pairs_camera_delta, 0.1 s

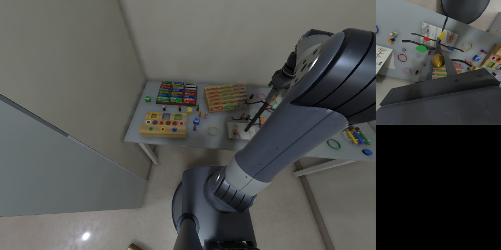R 384 -127 573, 0 54 84, -88 40 -26, 31. Base. Camera 742, 0 -54 -84

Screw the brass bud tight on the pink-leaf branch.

position x=+0 y=+0 z=-1 rotation rx=-0.1 ry=+14.1 rz=+21.0 grip=-5 | base forward=+0 left=+0 turn_left=+0.0
